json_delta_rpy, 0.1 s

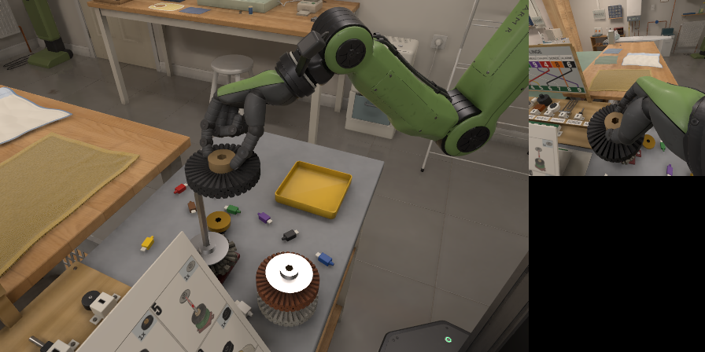R 580 -175 291, 44 42 -79, 72 -69 3, 21, tips 15 22 124, 15 71 125, 7 45 63, -10 43 56. Camera 604 251 594, -15 -76 -63, -98 21 -1

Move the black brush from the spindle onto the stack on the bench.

{"arm": {"position": {"x": -18.3, "y": 13.6, "z": -10.3}, "rotation": {"roll": 0.0, "pitch": 0.0, "yaw": 1.9}, "grip": 0.07}}
